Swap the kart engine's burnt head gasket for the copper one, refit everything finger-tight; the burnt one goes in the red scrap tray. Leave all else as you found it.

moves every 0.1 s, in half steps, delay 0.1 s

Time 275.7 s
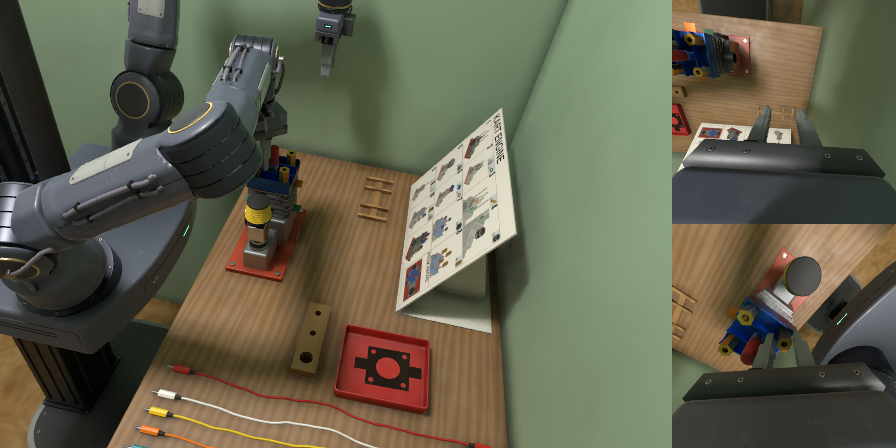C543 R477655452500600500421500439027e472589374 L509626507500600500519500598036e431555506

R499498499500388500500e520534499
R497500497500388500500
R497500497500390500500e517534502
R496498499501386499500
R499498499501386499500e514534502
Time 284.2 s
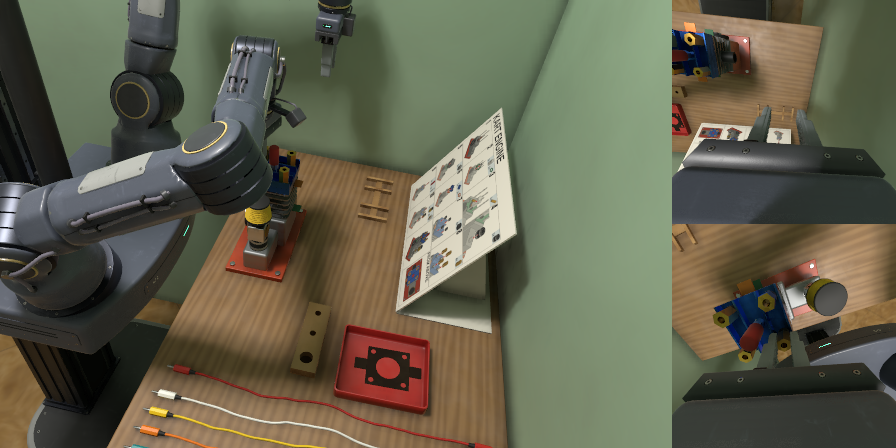C543 R477655452500600500457500410018e476595374 L509626507500600500519500598036e431555506

R497500500500586500500e486474503
R497500500500608500500
R497500500500612500500e482470505
R499500501500612500500
R499500501500612500500
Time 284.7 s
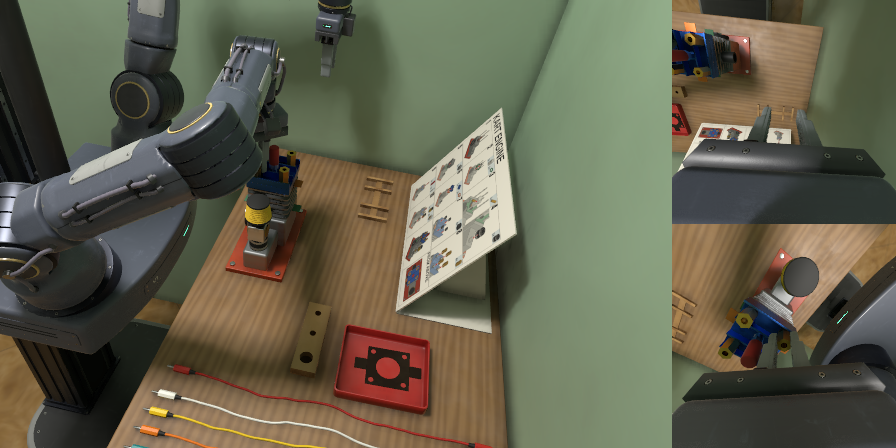C543 R477655452500600500409500459018e472589374 L509626507500600500519500598036e431555506

R499500501500614500500e478468509
R499500501500614500500
R499500501500612500500e478472512
R499500501500612500500
R500500500500614500500
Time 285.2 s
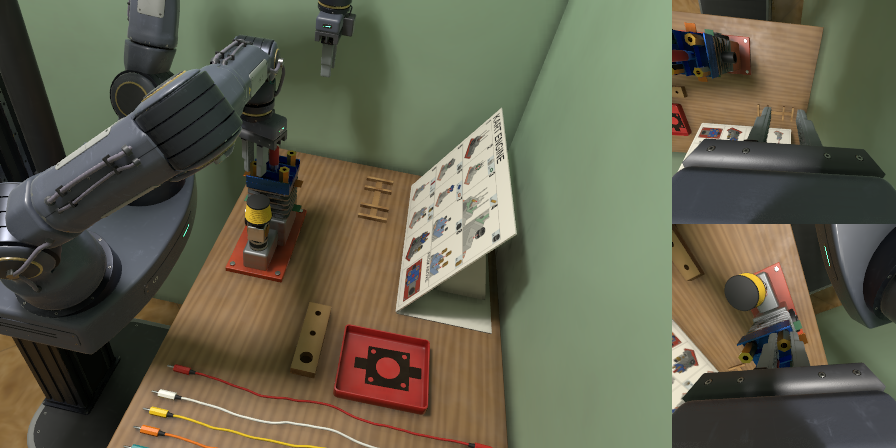C543 R476655452500600500416500554018e466580376 L509626507500600500519500598036e431555506

R500500500500612500500e475474515
R500500500500612500500
R500500500500612500500
R500500500500614500500e475476518
R500500500500608500500
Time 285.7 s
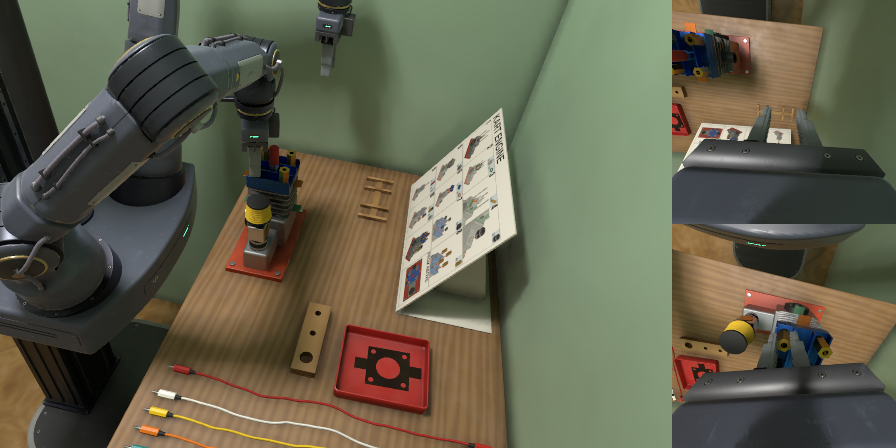C543 R476655452500600500499500600018e459573380 L509626507500600500519500598036e431555506

R500500500500570500500
R501500499500530500500
hold
hold
R500500500500502500515
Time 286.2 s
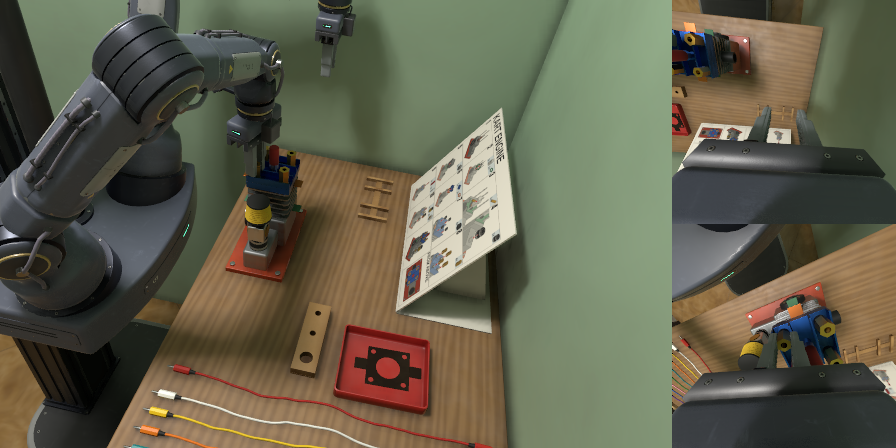C543 R476655452500600500547500588018e455570382 L509626507500600500519500598036e431555506

R500500500500502500513
hold
hold
hold
hold
R498492496
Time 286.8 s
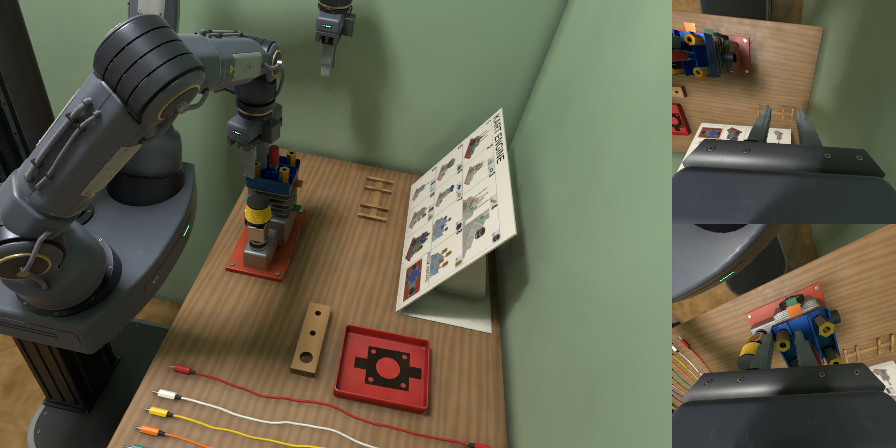C543 R477656452500600500548500588030e455570382 L509626507500600500519500598036e431555506

R497464497
R497432497
R498406496e474480484
R495402487500498500500e475482480
R491420469500496500500
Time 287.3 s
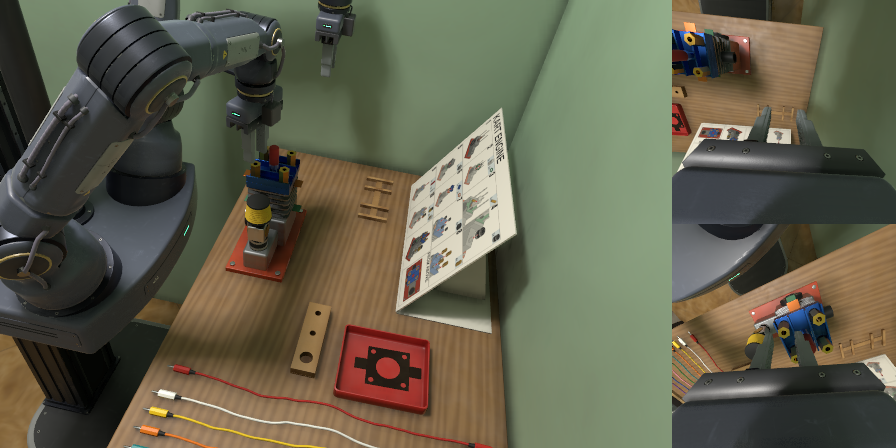C543 R477644452500600500548500588031e452567380 L509626507500600500519500598036e431555506

R487442447500492500500
R479468414500488500500
R475482389500486500500
R471488374500484500500
R472488375500484500500
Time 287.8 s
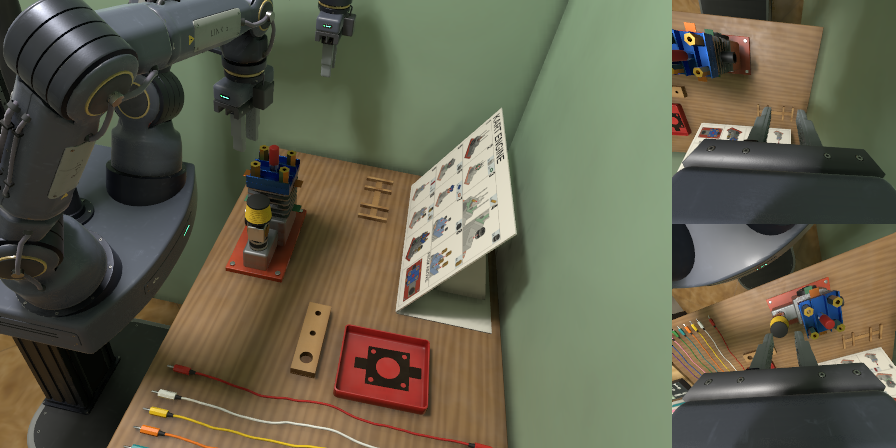C543 R473630436500600500541500591031e440561365 L509626507500600500519500598036e431555506

R477492399497486500500e423490441
R484494424497490500500
R490498461499494501500
hold
hold
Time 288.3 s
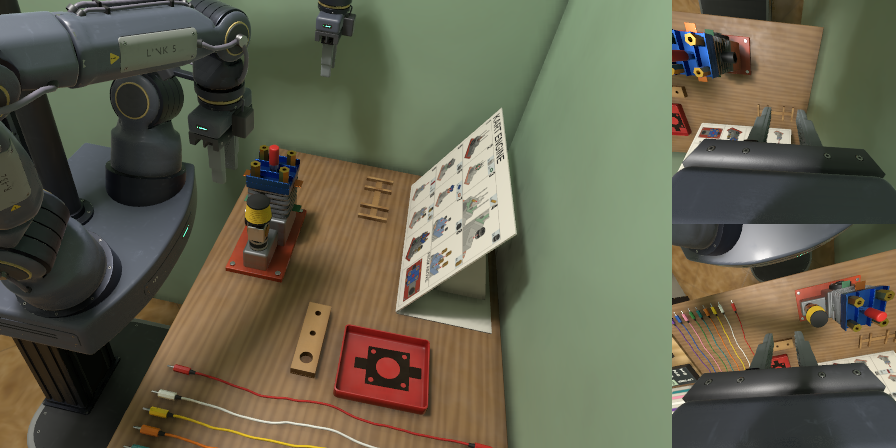C543 R469628413500600500531500595031e421558351 L509626507500600500519500598036e431555506

R497498500
hold
hold
hold
hold
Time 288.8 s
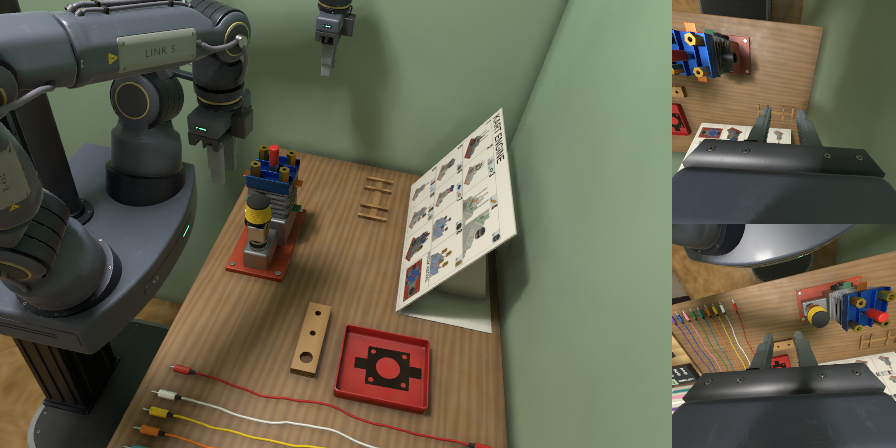C543 R469628413500600500531500595031e421558351 L509626507500600500519500598036e431555506

hold
hold
hold
hold
hold
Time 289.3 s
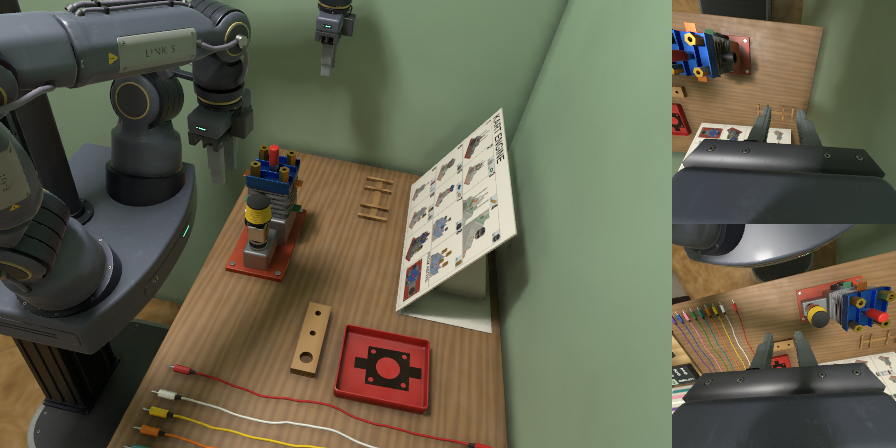C543 R469628413500600500531500595031e421558351 L509626507500600500519500598036e431555506

done
